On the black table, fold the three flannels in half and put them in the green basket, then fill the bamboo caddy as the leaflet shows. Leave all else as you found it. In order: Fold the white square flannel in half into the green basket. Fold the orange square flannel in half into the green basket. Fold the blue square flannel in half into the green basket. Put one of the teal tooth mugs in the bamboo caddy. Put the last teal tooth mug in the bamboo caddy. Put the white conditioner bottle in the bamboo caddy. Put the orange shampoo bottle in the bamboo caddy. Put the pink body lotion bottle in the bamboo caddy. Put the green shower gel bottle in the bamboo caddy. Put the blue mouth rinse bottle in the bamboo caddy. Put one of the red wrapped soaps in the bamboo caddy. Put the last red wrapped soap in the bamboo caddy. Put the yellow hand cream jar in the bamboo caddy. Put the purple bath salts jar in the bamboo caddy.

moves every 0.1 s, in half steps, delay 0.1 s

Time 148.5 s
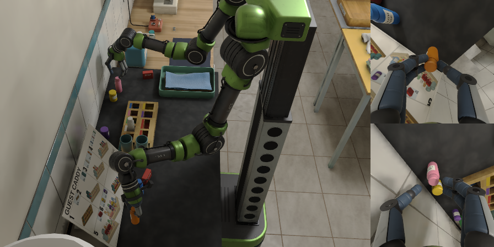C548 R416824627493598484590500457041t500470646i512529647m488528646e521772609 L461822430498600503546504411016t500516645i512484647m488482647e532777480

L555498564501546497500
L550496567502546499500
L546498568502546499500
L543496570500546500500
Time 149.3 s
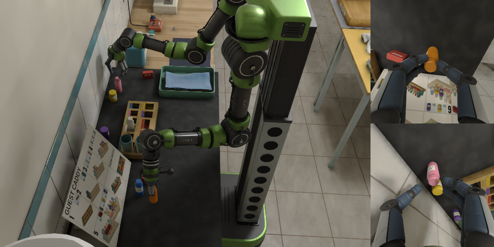C548 R416825627493598484590500457041t500470645i512529647m488528646e521772609 L476821453501600503492503400016t500516645i512484647m488482647e559780492

L524494569500546500500
L517494568502546499500
L508496568502546499500
L501498572502546499500
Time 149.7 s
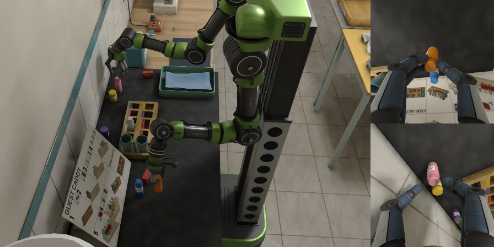C548 R416825627493598484590500457041t500470645i512529647m488528646e521772609 L479820465503600503465504406016t500516645i512484647m488482647e569778492

L497500573500546500500
L497500578501546502500
L496498581501546502500
L501498585503546501500
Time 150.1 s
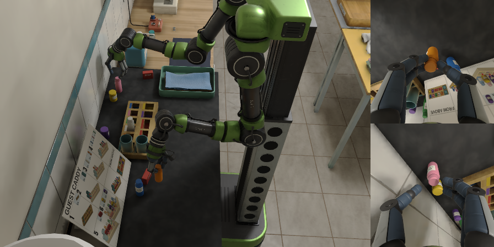C548 R416825627493598484590500457041t500470646i512529647m488528646e521772609 L479821479503600502441503419016t500516645i512484647m488482647e573777489

L501498580503544501500
L502500557503532501500
L504500529
hold
